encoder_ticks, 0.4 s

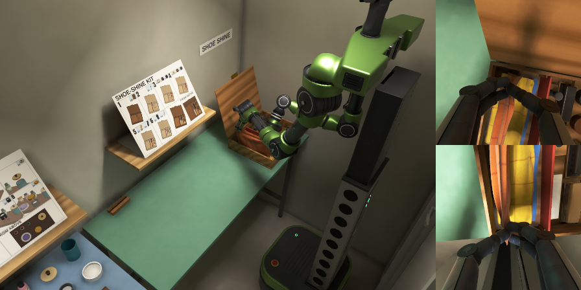R joints -15 -8 112 37 -89 106, 408 -69 993, 7 -1 -100, 3 -100 1, 0, tips 0 -5 141, 12 5 144, -12 7 144. L joints -25 17 78 29 -61 110, 604 -56 986, 30 2 -95, 13 -99 3, 0, tips 0 5 141, 12 -6 143, -12 -5 144. Torso joints 808. Base. Camera -301 1261 2240, 48 -59 -66, -77 -63 0
1878,1952,3322,2474,1030,3254,0,0,-5,141,12,5,144,-12,7,144,1761,2243,2939,2384,1353,3299,0,0,5,141,12,-6,143,-12,-5,144,808,0,0,2048

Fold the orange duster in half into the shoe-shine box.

1798,1981,3276,2417,1061,3319,0,0,10,133,12,-10,136,-12,-7,138,1815,2206,2970,2439,1356,3259,0,0,-10,133,12,7,137,-12,8,137,808,0,0,2048
